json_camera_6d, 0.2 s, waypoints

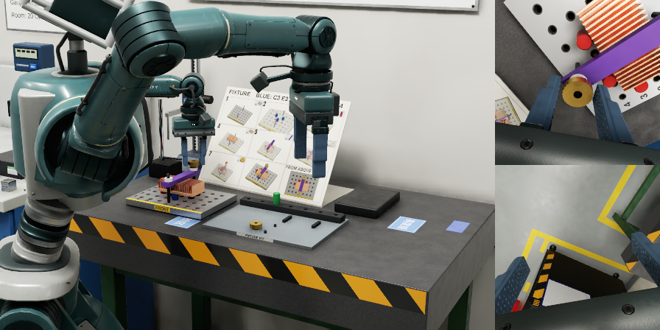R 103 -8 1270, 0 96 27, -18 -27 95, 110. L -146 -12 2073, -1 96 27, -98 5 -21, 36. Base. Camera 659, 0 -96 -27
{"right": {"position": [0.103, -0.008, 1.270], "rotation": [-0.984, 0.046, -0.174, -0.180, -0.267, 0.947], "gripper": 0.110}, "left": {"position": [-0.146, -0.012, 2.073], "rotation": [0.218, 0.267, -0.939, -0.976, 0.054, -0.212], "gripper": 0.036}, "base": [0.000, 0.000, 0.000]}

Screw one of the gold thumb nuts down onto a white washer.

{"right": {"position": [0.103, -0.007, 1.270], "rotation": [-0.984, 0.046, -0.174, -0.180, -0.266, 0.947], "gripper": 0.110}, "left": {"position": [-0.147, -0.012, 2.073], "rotation": [0.681, 0.201, -0.704, -0.732, 0.185, -0.656], "gripper": 0.036}, "base": [0.000, 0.000, 0.000]}
